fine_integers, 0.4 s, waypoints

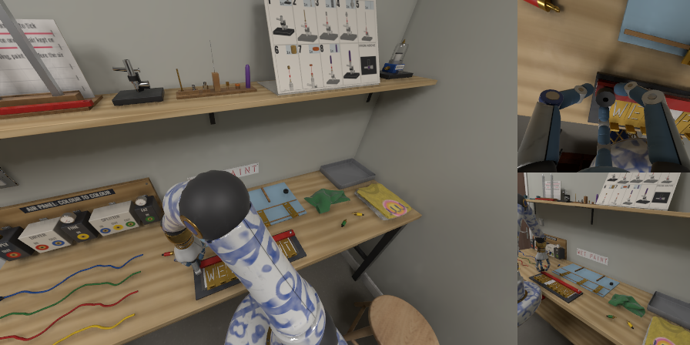R 390 235 900, -1 -1 -100, -30 -95 1, 36, tips 0 -26 146, 23 13 147, -22 13 146. Base. Camera 21 121 1577, 73 -27 -62, -35 -94 0
38969,23516,90002,30954,-4793,-124,3596,0,-2577,14633,2257,1321,14676,-2232,1339,14643,0,0,0

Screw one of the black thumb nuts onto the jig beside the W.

38992,23340,89958,31192,2871,-143,3652,0,-2636,14684,2272,1312,14670,-2231,1347,14637,-13,-2,1
